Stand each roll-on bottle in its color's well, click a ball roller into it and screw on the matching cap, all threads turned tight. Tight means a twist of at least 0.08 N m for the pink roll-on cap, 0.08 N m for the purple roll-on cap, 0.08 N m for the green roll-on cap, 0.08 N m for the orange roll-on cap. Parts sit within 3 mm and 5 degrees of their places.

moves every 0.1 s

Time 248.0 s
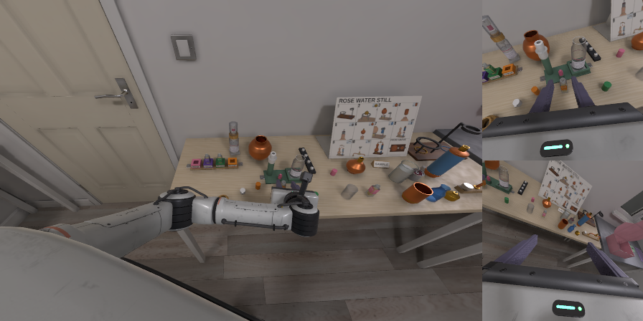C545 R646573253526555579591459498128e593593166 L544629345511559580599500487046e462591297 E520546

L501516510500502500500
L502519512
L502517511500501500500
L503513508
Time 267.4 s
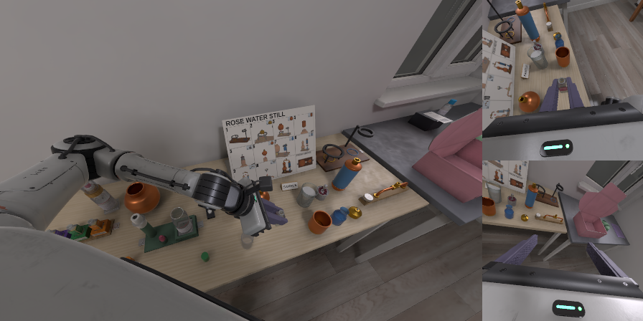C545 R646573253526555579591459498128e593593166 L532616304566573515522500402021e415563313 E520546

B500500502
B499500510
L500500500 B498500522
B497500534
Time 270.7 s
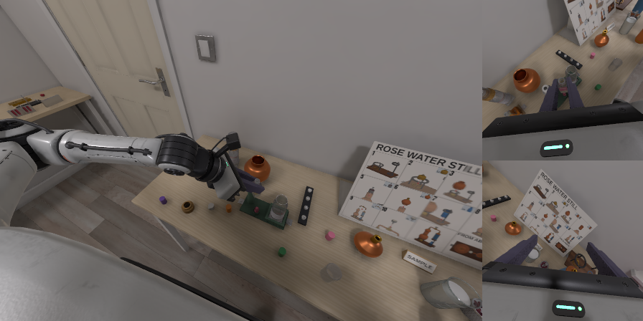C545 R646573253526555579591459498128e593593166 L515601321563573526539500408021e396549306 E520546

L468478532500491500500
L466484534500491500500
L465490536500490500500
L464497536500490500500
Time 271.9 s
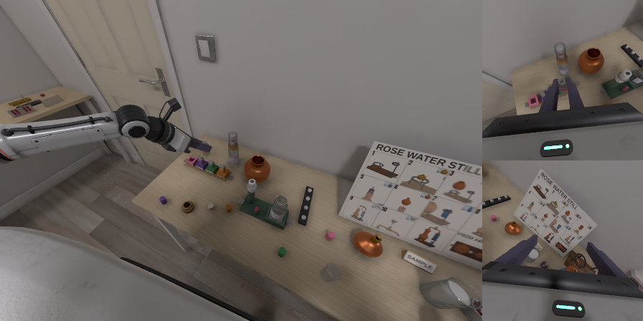C545 R646573253526555579591459498128e593593166 L467602369544573552576500435021e378543288 E520546

L465518533500490500500
L466519533500490500500
L467521533500491500500
L468522532501491501500
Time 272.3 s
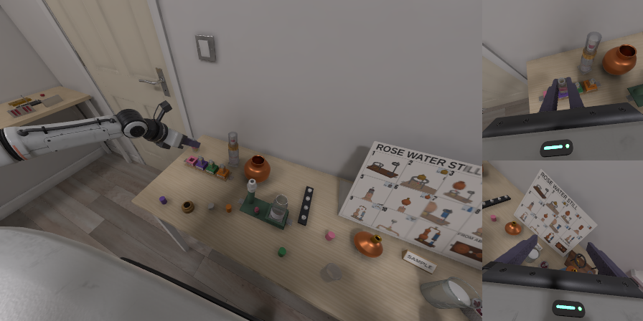C545 R646573253526555579591459498128e593593166 L451611383537573557585499447021e379545289 E520546

L471528528501491501500e507505509
L475531523500493500500
L484528516500495500500
L491523508
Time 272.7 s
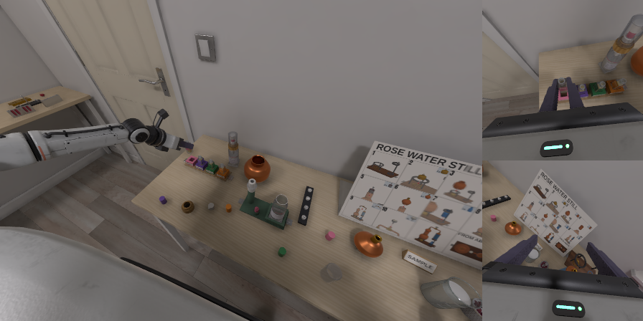C545 R646572253526555579591459498128e593593166 L441623393530573561590499456021e383547293 E520546

L496512503
L499503501
hold
hold
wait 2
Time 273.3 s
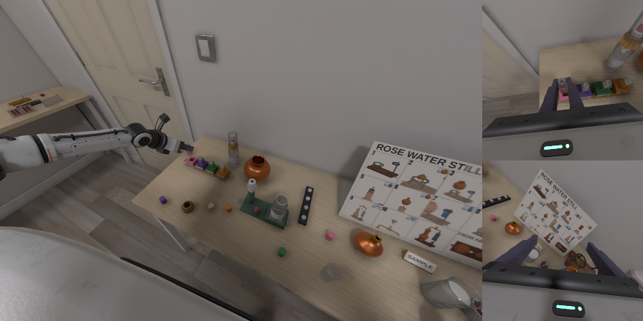C545 R646572253526555579591459498128e593593166 L440627394530573561590500456021e384549294 E520546

L501503498
L501508497
L500513497
L499515499
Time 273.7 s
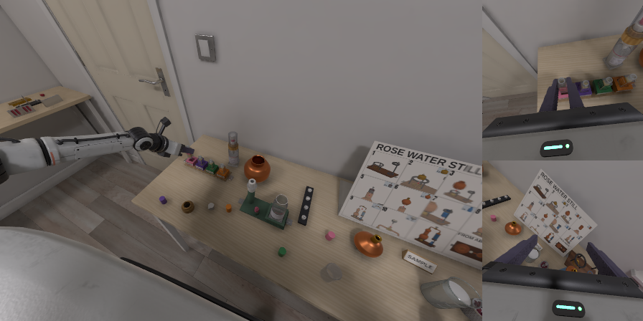C545 R646573253526555579591459498128e593593166 L440630393530573561590500456021e384550294 E520546

L500515499
L500514500
L500512500
L500512500
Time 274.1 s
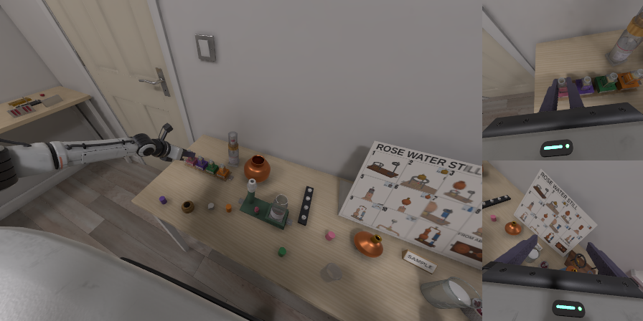C545 R646573253526555579591459498128e593593166 L440637393530573561590500456021e385552295 E520546

L500511499
L500508499
L499505499
L499502499500500500500
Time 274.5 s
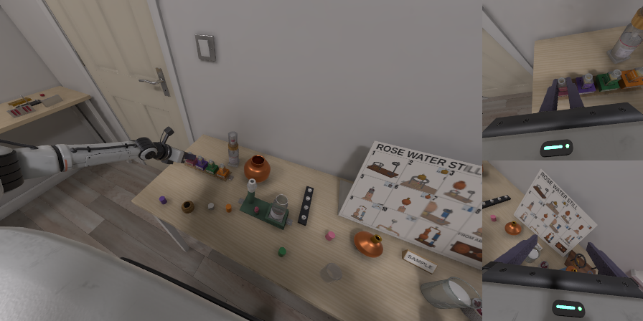C545 R646573253526555579591459498128e593593166 L440640393530573562590500456021e386554295 E520546

hold
hold
L500500499499500500515
hold
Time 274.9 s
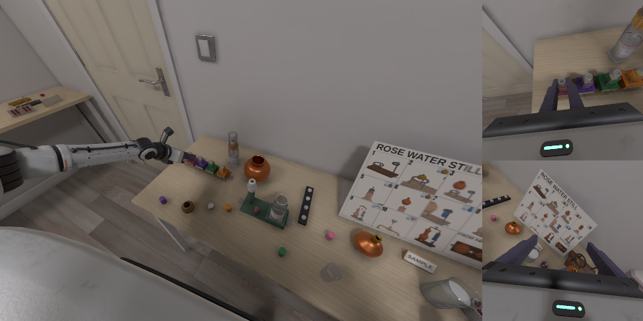C545 R646573253526555579591459498128e593593166 L440640393530573562590500457021e386554295 E520546

hold
hold
hold
hold
L500498501
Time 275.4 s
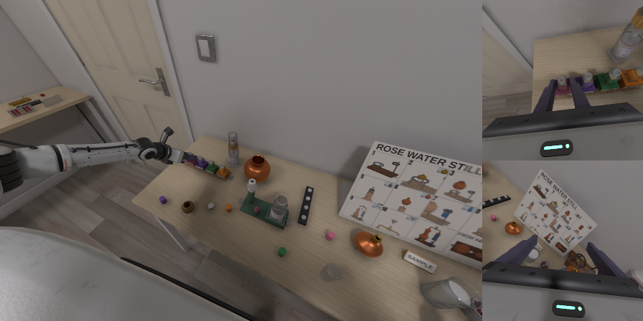C545 R646573253526555579591459498128e593593166 L440640393530573561590500457036e386554295 E520546

L500491501
L500482500
L501474499
L504472497501500500493
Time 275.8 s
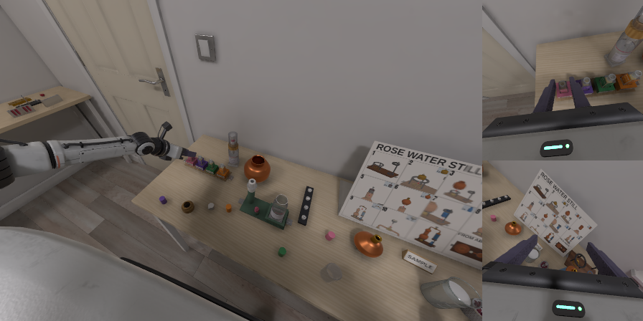C545 R646573253526555579591459498128e593593166 L440634393530573561590500457036e384551294 E520546

L512475490
L521479484
L531483476501501499500
L537485471502502499500
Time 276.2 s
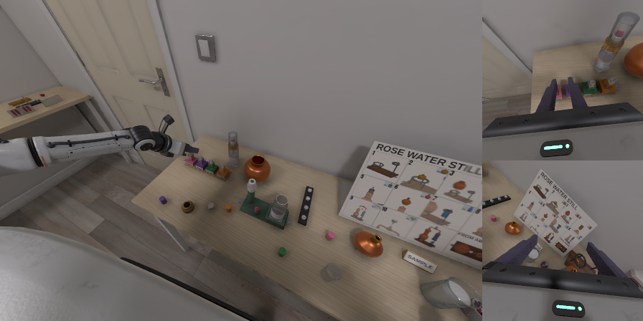C545 R646573253526555579591459498128e593593166 L449623386530572562590500456029e382548291 E520546

L539486469
L539486469501501499500
L540487468501502498500
L540487469502502499500
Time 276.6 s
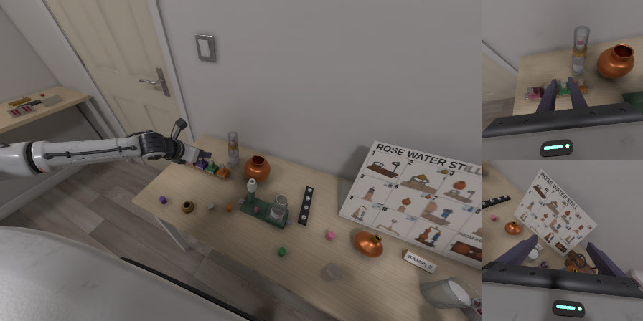C545 R646573253526555579591459498128e593593166 L466616372533570563589500454029e382550292 E520546

L540487469502501499500
L540487469501501499500
L539487469501502499500
L539487469501502499500e521509518
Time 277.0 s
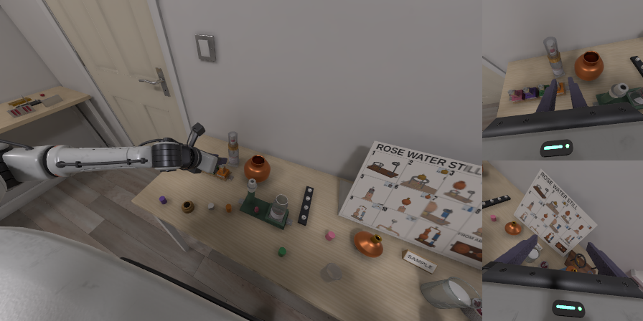C545 R646573253526555579591459498128e593593166 L484610359535568565588500453029e388554297 E520546

L539488469501501499500e526511520
L540487469502501499500e531514521
L540487468502502499500
L540487469
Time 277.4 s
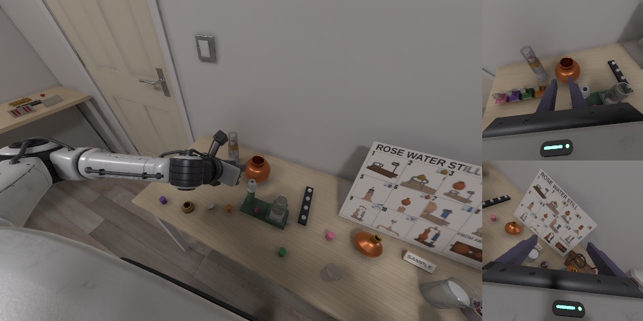C545 R646573253526555579591459498128e593593166 L501605345537566566587500451029e402560306 E520546

L539487469501501499500
L539487469502501499500
L540488468502502499500
L540490468
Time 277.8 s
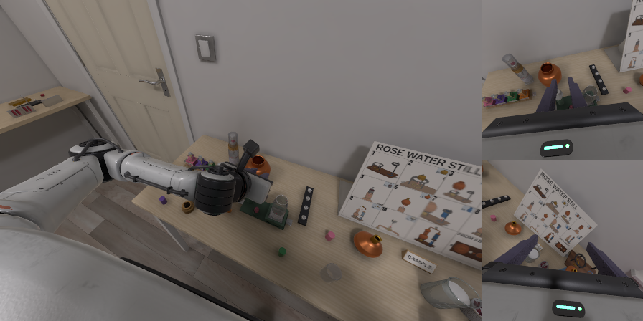C545 R646573253526555579591459498128e593593166 L519599331539563567586500449029e424567314 E520546

L540496469501501499500
L540503469502501499500
L537514470502502499500
L534525473
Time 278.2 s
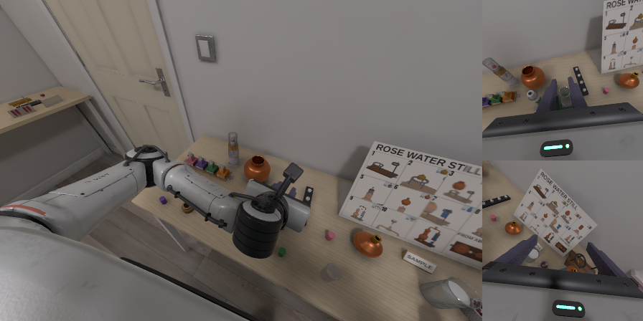C545 R646573253526555579591459498128e593593166 L535599319541562567585500448029e448572314 E520546

L530534477501501499500
L527540482501501499500
L525544489
L524545497500501499500
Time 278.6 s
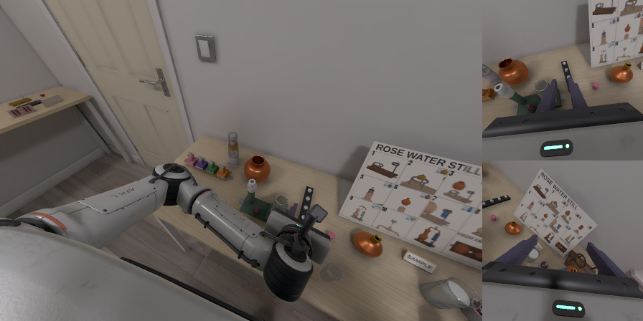C545 R646573253526555579591459498128e593593166 L549618310542560568585501447029e460581307 E520546

L523543507
L521540515500501499500
L516531517
L510521515
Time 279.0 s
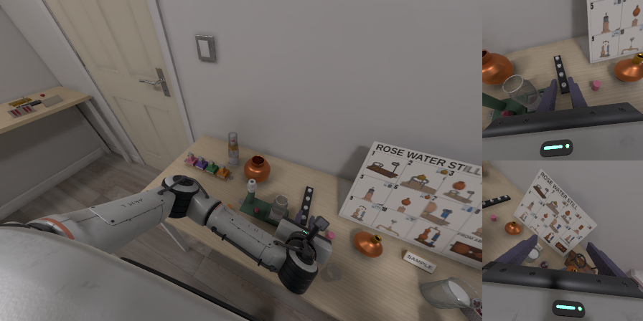C545 R646573253526555579591459498128e593593166 L558634315543559569585500447029e463585303 E520546

L505511508
hold
hold
hold
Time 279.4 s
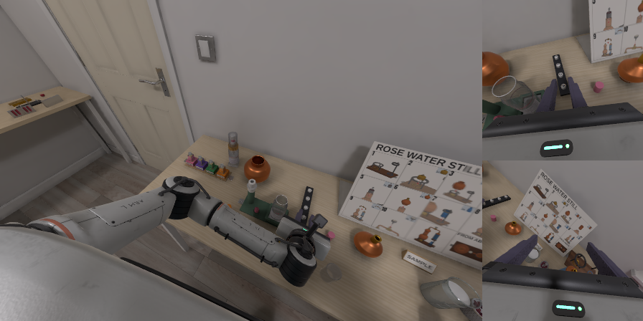C545 R646573253526555579591459498128e593593166 L559637316543559568584500447029e463585302 E520546

L501504503
L502509505500501501500
L503511505
L503511505
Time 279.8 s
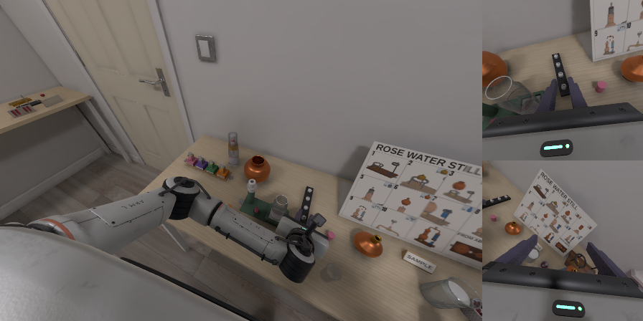C545 R646573253526555579591459498128e593593166 L560640318543560568584501446029e464585302 E520546

L503511504
L502509504
L501505503
hold
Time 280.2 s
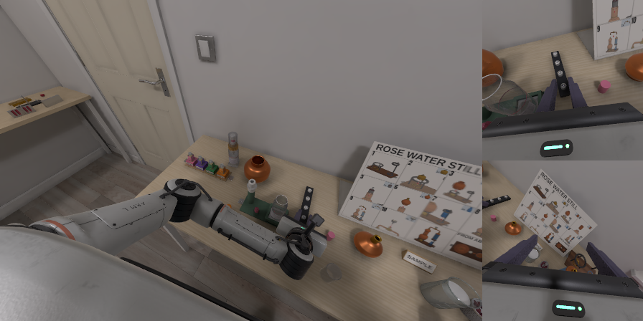C545 R646573253526555579591459498128e593593166 L561644320543560568584501446029e464586301 E520546

hold
L500500500500500500471
hold
hold
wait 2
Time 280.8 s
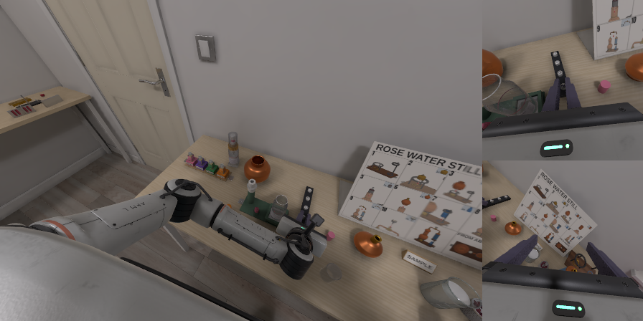C545 R646573253526555579591459498128e593593166 L561644320543560568584500446014e464586301 E520546

hold
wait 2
L500493499
L500484499
L500475500
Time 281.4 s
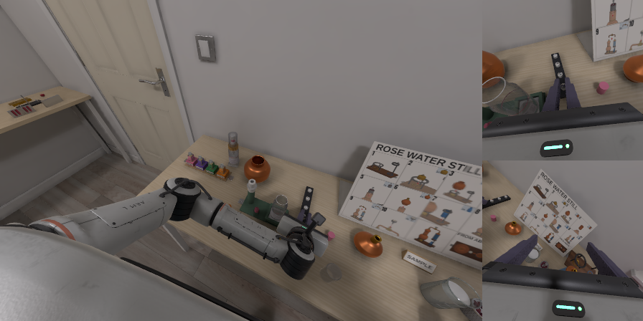C545 R646573253526555579591459498128e593593166 L561642320543559568584500446014e464585302 E520546

L499468501
L497459502500499500500
L494453504
L485456510500498500500
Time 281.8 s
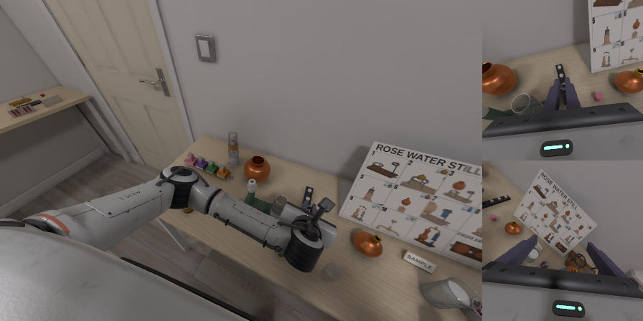C545 R646573253526555579591459498128e593593166 L560623320543560568584500446014e463579307 E520546

L475462516500496500500
L467470521500496500500
L462478524500495500500
L459486526500494500500
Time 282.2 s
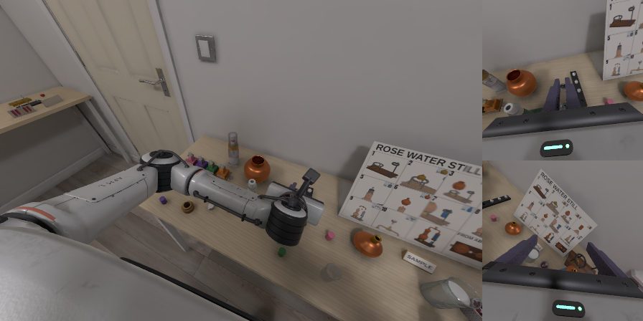C545 R646573253526555579591459498128e593593166 L546610329539560570587500451014e451573313 E520546

L458491526500494500500
L458494527501494500500
L457495527501494500500
L457495527500495500500
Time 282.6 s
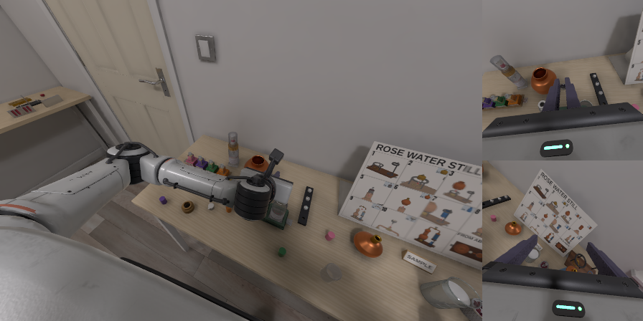C545 R646573253526555579591459498128e593593166 L527606340533559573591500459014e434569315 E520546

L457495527500495500500
L457496527500494501500
L457496526500494501500
L457496526500494500500
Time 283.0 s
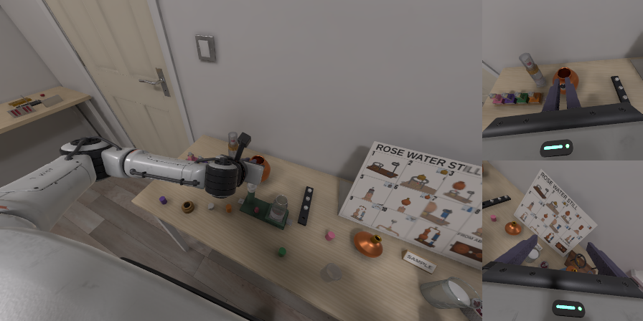C545 R646573253526555579591459498128e593593166 L510604351528560575594500466014e415564313 E520546

L456496527500494500500
L457495527500495500500
L457495527500495500500
L457496526500494500500
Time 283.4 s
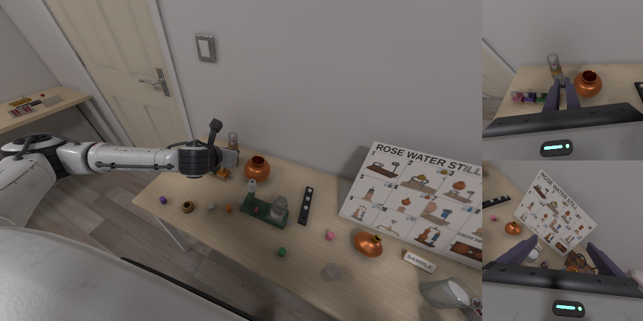C545 R646573253526555579591459498128e593593166 L491602363522560577596500473014e400557306 E520546

L457497526500494500500
L456500527500495500500
L456503527501495500500
L457509526501494500500
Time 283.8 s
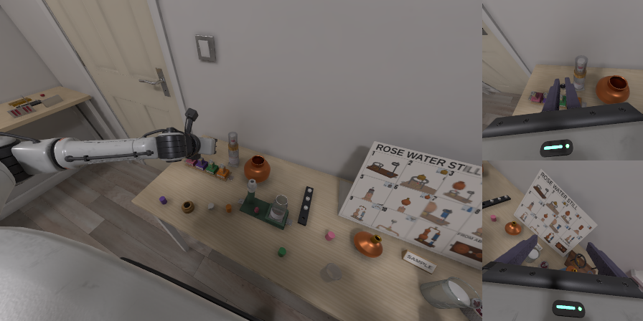C545 R646573253526555579591459498128e593593166 L469602376514559579598500482014e389552298 E520546

L459514525500494501500
L460519525500495500500
L462523523500496500500
L463526522500496500500e496498496
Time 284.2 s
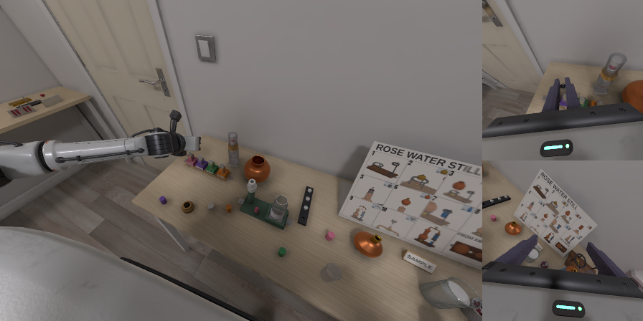C545 R646573253526555579591459498128e593593166 L453609386509559580599500489014e384551294 E520546

L467527520500496500500
L475522515500496500500
L484518509
L493510504
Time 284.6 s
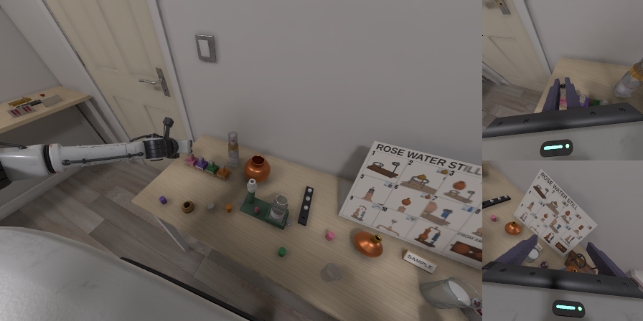C545 R646573253526555579591459498128e593593166 L440620394504560580600500495014e384552293 E520546

hold
hold
hold
L500500500
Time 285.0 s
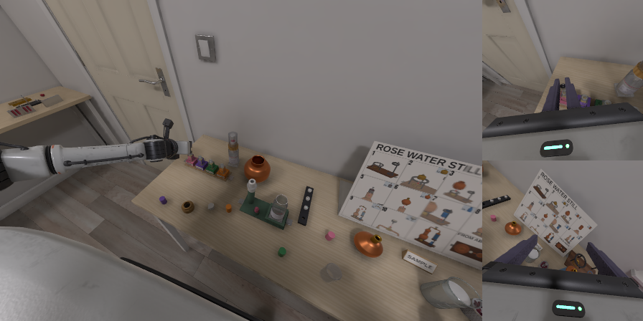C545 R646573253526555579591459498128e593593166 L439621394504560580600500495014e384552294 E520546

L500502500
L500505500
L501509500
L500512500
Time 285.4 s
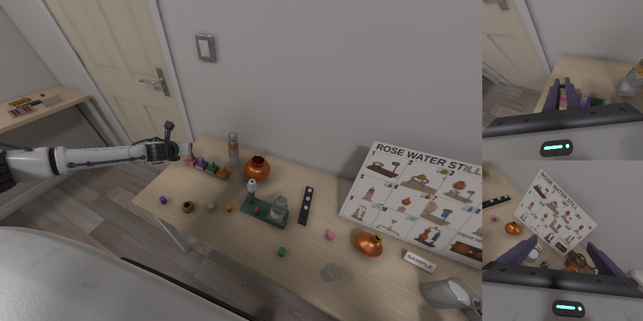C545 R646573253526555579591459498128e593593166 L440624394504560580600500495014e385553294 E520546

L500513500
L500512500
L500511499
L500510499
